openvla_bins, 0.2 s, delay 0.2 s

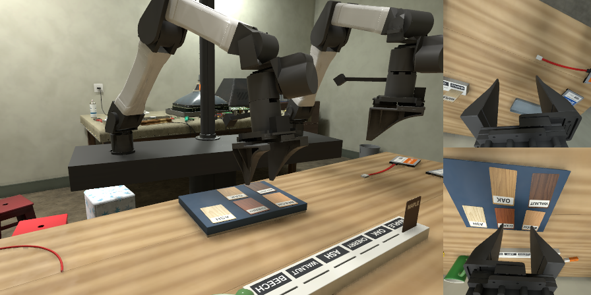R 76 60 571, 10 99 2, 90 -10 43, 55. L 365 -35 694, -2 97 24, 53 -19 83, 75. Camera 254, 0 -98 -22

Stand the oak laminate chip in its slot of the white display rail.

116 137 133 140 129 135 185 128 128 128 128 128 128 255
